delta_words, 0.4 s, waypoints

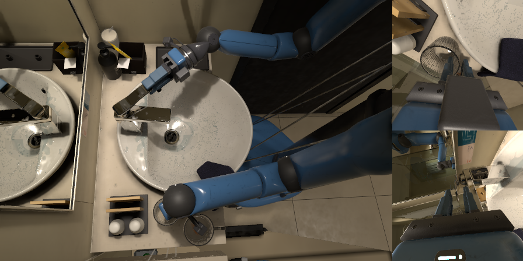R -83 663 352, -76 18 -62, 14 98 11, 28. L 6 827 31, -1 100 0, 85 1 53, 22. Camera 909, 7 95 32, 100 -8 0

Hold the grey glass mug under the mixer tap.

R right 0 L right 2 up 44 near 5 ccw 12 tipleft 6
